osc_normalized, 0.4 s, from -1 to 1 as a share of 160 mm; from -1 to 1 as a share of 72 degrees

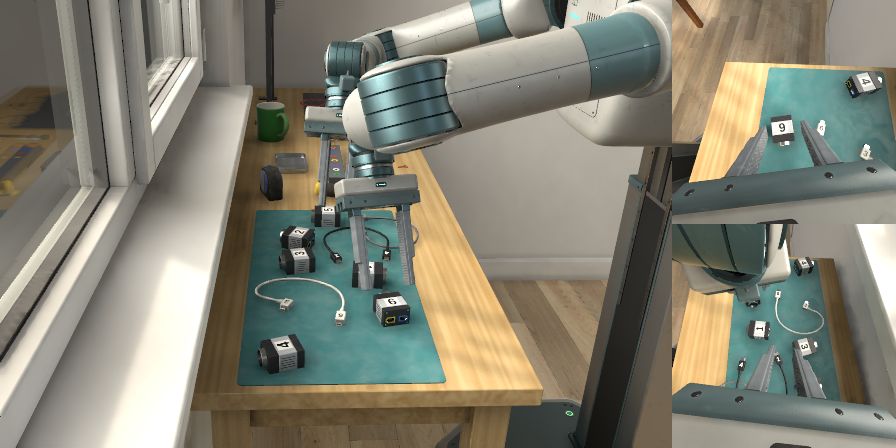R 536 -3 120, 9 49 -87, 99 -17 1, 32. L 458 184 62, -12 49 -86, 97 24 0, 62. Base. Camera 606 1150 611, -6 -91 -42, -100 5 3

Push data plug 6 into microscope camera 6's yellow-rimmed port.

[0.001, 0.003, 0.006, 0.000, 0.000, 0.000, 0.50, -0.003, 0.002, 0.005, 0.000, 0.000, 0.000, 0.04, 0.000, 0.000, 0.000]
